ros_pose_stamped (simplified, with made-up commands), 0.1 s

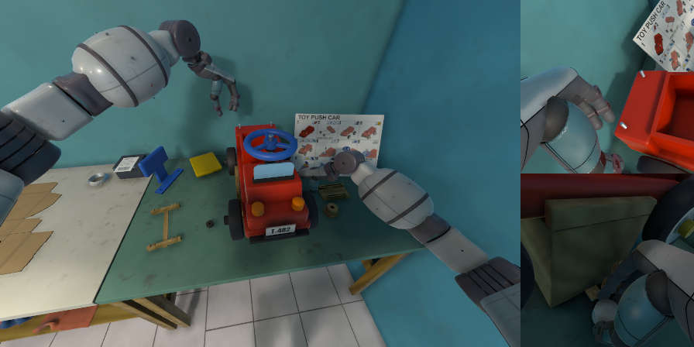R 704 -271 829, -14 19 -97, 82 57 0, 29, tips 21 33 153, 34 82 155, 8 82 154. L 907 19 1155, -1 0 -100, -70 71 0, 48, tips 21 -24 153, 34 -92 155, 9 -92 155. Base. Head -9 41. Camera 213 -12 1415, 74 -11 -66, -15 -99 0
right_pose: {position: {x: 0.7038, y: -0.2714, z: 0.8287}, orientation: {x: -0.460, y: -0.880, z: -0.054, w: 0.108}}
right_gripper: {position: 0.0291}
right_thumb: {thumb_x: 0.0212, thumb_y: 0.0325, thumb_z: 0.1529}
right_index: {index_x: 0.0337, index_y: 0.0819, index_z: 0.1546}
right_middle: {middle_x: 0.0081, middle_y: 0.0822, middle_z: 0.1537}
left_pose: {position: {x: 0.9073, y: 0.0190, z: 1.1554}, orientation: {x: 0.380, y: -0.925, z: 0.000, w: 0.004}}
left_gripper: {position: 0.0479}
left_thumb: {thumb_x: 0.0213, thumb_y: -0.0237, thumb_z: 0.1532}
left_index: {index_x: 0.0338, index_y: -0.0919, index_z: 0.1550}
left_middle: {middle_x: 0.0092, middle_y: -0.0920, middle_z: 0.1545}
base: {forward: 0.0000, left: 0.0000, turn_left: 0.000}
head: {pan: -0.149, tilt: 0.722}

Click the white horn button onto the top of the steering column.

right_pose: {position: {x: 0.7064, y: -0.2748, z: 0.8657}, orientation: {x: -0.460, y: -0.880, z: -0.054, w: 0.108}}
right_gripper: {position: 0.0146}
right_thumb: {thumb_x: 0.0242, thumb_y: 0.0575, thumb_z: 0.1459}
right_index: {index_x: 0.0318, index_y: 0.0679, index_z: 0.1506}
right_middle: {middle_x: 0.0081, middle_y: 0.0712, middle_z: 0.1497}
left_pose: {position: {x: 0.9127, y: -0.0122, z: 1.1324}, orientation: {x: 0.331, y: -0.944, z: 0.000, w: 0.004}}
left_gripper: {position: 0.0482}
left_thumb: {thumb_x: 0.0219, thumb_y: -0.0239, thumb_z: 0.1532}
left_index: {index_x: 0.0334, index_y: -0.0925, index_z: 0.1548}
left_middle: {middle_x: 0.0092, middle_y: -0.0919, middle_z: 0.1546}
base: {forward: -0.0002, left: 0.0001, turn_left: 0.000}
head: {pan: -0.152, tilt: 0.720}
